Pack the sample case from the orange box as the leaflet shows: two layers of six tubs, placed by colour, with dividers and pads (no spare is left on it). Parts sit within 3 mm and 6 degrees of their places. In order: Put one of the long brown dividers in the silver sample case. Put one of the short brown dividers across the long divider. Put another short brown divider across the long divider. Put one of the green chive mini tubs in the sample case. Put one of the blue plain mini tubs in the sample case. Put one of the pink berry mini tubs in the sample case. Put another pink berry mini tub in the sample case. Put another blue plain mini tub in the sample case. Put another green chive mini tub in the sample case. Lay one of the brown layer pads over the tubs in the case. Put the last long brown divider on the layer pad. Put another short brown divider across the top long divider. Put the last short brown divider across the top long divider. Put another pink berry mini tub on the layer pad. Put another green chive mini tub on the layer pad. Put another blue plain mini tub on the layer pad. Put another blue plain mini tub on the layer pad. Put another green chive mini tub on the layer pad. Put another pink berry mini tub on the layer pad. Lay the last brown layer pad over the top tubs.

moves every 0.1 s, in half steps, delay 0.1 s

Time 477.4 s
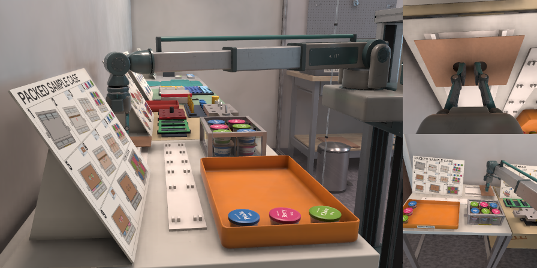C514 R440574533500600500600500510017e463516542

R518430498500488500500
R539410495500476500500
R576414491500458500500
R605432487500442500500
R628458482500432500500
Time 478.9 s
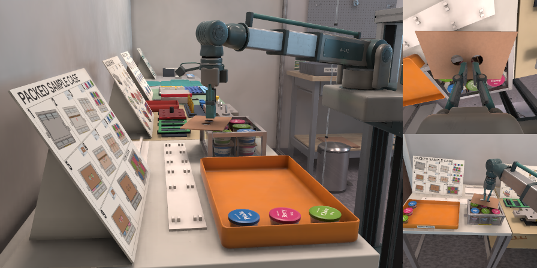C514 R512552523500600500512500599011e530498537

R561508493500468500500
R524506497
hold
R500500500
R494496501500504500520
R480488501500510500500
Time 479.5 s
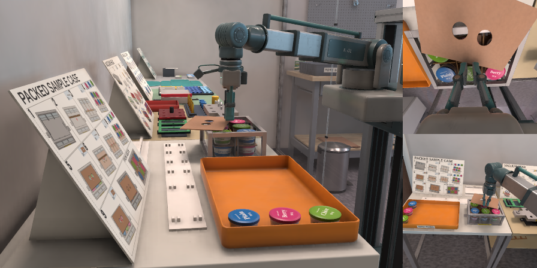C514 R523553522499600500492500600011e543499536

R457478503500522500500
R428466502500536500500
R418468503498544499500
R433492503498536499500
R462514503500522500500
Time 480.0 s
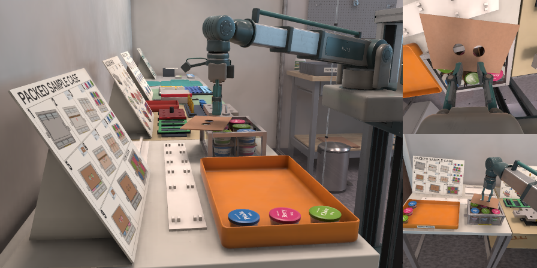C514 R514549522499600500509500600031e533494536

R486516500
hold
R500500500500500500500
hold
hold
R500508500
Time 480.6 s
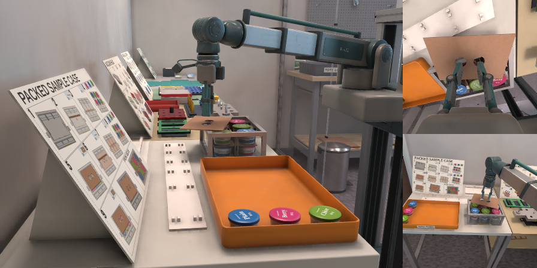C514 R507550522500600500522500598031e528496536

R500516500
R500526500
R500532500
R500528500
R500518500
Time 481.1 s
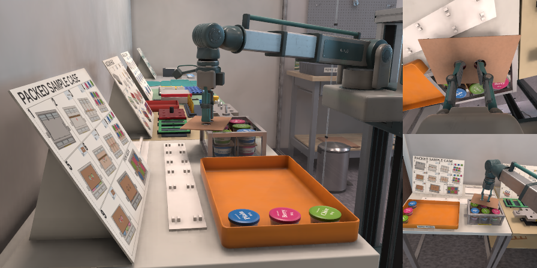C514 R507555523500600500522500598031e528499536

R500508500
hold
R500500500500500500481
hold
hold
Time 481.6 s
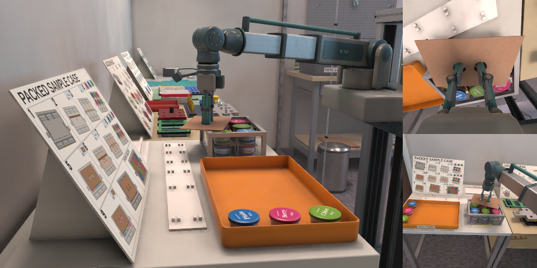C514 R507556522500600500522500598028e528501536

hold
hold
hold
R500502500500500500494
hold
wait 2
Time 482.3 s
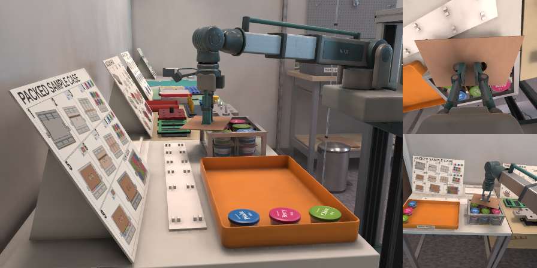C514 R507556523500600500522500598017e528501536

hold
R500480500
R510462500501496498500
R550462498500474500500
R590482496500452500500
R594506496500450500500
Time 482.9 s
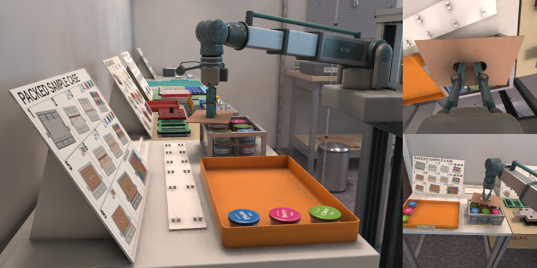C514 R512551522500600500513500599017e530497536

R570518497500462500500
R536518497
R514510497498492499500
R503502499
hold
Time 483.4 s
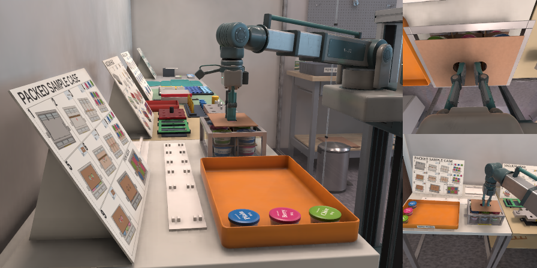C514 R524553522500600500490500600017e544499536

hold
R500504500
R500508500
R500516500
R500522500
R500520500
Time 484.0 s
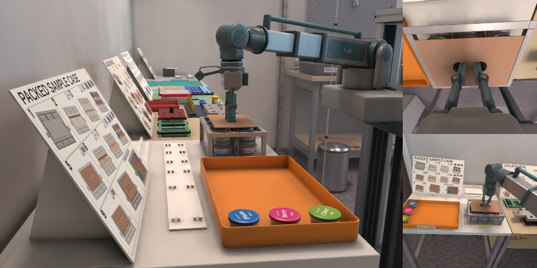C514 R524555522500600499490501600017e544500536

R499514502
hold
hold
hold
R500500500500500500510
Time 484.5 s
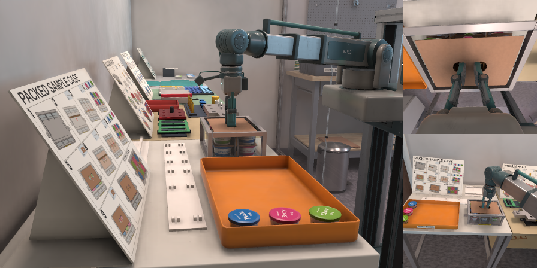C514 R523558522500600500491500600017e544503537

R500500500500500500509
hold
hold
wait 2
R500488500
R500468500500500500540
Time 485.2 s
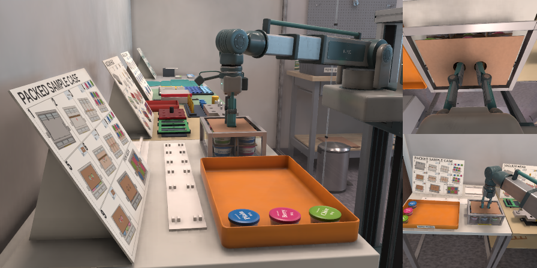C514 R523558522500600500491500600026e544503537

R500428500500500500540
R500392500501500498540
R498368499500500500540
R498368499500500500540
R500398500500500500540
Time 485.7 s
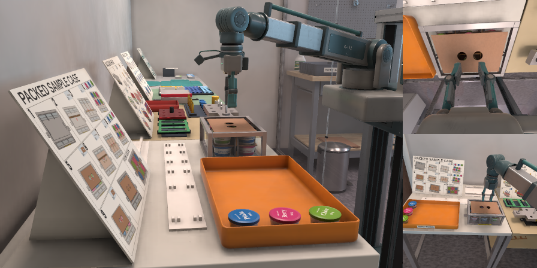C514 R523540522500600500490500600043e543487536

R500436500501500498540
R500470500
hold
hold
hold
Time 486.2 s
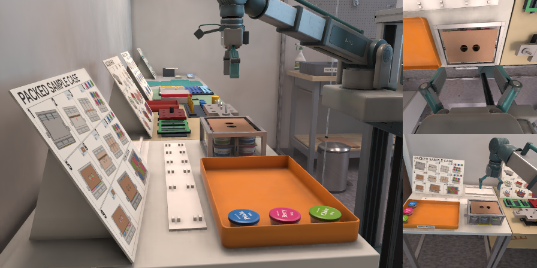C514 R523525522501600500490500600096e543475536

hold
hold
hold
hold
hold
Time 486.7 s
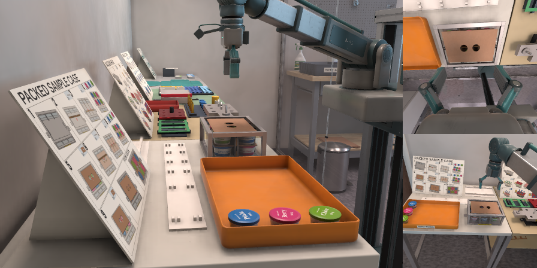C514 R523525522501600500490500600096e543475536

hold
hold
hold
hold
hold
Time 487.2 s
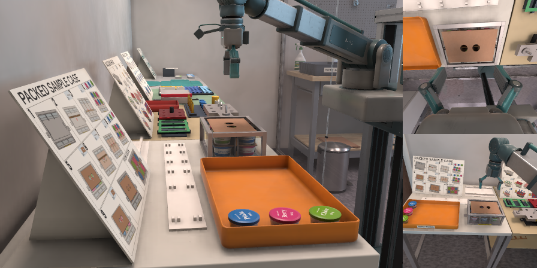C514 R523525522501600500490500600096e543475536

done
